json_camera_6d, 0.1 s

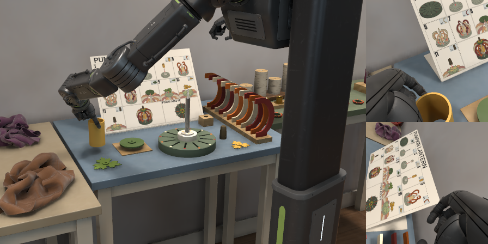R 153 -324 1912, -1 94 35, -97 -10 23, 15, tips 14 20 91, 15 59 92, 6 37 62, -8 34 55, -18 33 50. L -294 1 1615, 38 79 49, 43 31 -85, 33, tips 13 -7 104, 13 -69 105, 6 -37 54, -8 -34 49, -18 -34 44. Base. Camera 1472, 1 -94 -35
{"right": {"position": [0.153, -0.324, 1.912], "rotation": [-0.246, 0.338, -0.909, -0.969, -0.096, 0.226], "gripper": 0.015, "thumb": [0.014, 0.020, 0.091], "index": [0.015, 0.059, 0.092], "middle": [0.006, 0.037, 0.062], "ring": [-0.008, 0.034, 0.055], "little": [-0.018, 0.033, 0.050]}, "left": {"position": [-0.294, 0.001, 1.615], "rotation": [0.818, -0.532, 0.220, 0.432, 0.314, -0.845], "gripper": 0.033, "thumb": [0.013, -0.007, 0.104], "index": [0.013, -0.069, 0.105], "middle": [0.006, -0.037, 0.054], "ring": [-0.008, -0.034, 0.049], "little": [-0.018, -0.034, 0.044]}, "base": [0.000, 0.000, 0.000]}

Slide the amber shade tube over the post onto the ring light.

{"right": {"position": [0.153, -0.324, 1.912], "rotation": [-0.246, 0.338, -0.909, -0.969, -0.097, 0.226], "gripper": 0.016, "thumb": [0.013, 0.020, 0.091], "index": [0.015, 0.058, 0.092], "middle": [0.006, 0.037, 0.062], "ring": [-0.008, 0.034, 0.054], "little": [-0.018, 0.033, 0.050]}, "left": {"position": [-0.292, 0.000, 1.614], "rotation": [0.818, -0.532, 0.220, 0.432, 0.315, -0.845], "gripper": 0.018, "thumb": [0.013, -0.015, 0.104], "index": [0.013, -0.062, 0.105], "middle": [0.006, -0.037, 0.055], "ring": [-0.008, -0.034, 0.049], "little": [-0.018, -0.035, 0.044]}, "base": [0.000, 0.000, 0.000]}
